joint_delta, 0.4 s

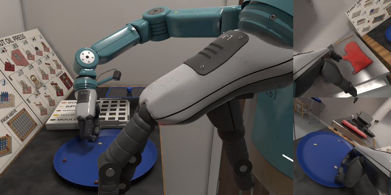R joints 96 49 -108 79 132 -52 -59, 520 -229 30, -15 7 -99, 31 95 2, 4, tips 18 33 106, 18 60 108, 7 44 74. L joints 78 56 -41 132 66 -106 60, 446 244 237, 0 0 -100, -100 0 0, 96, tips 15 12 123, 21 -106 124, 4 -106 125. Torso joints 281. Base. Camera 517 422 391, -20 -92 -35, -98 21 0

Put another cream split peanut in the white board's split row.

R485513496535483530510501t500500500i500499500m500500500 B500500500
